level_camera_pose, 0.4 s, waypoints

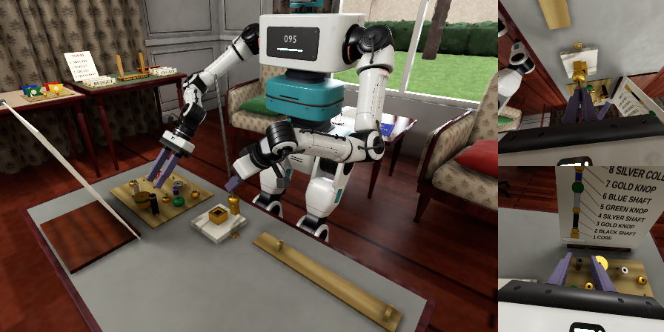R -315 476 780, -51 73 -46, -68 0 74, 45. L -55 436 685, -48 76 44, -68 0 -74, 7. Camera 604, -1 48 88, 100 1 0
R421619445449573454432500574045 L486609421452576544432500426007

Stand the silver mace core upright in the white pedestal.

L475611429446567550432500426000
